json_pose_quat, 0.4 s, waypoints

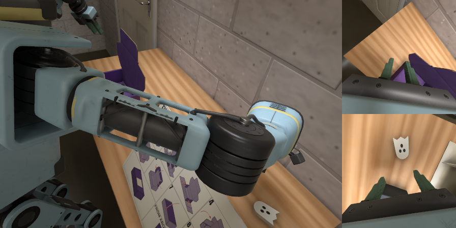R 332 -656 93, -16 -9 -98, -99 8 15, 77. L 584 215 252, 46 -11 -88, 4 -99 15, 30. Base. Camera -140 -593 677, 66 34 -67, 51 -86 6
{"right": {"position": [0.332, -0.656, 0.093], "rotation": [0.091, 0.679, -0.728, -0.021], "gripper": 0.077}, "left": {"position": [0.584, 0.215, 0.252], "rotation": [0.066, 0.969, 0.035, 0.235], "gripper": 0.030}, "base": [0.000, 0.000, 0.000]}

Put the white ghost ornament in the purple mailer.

{"right": {"position": [0.291, -0.719, 0.066], "rotation": [0.059, 0.641, -0.764, 0.050]}}
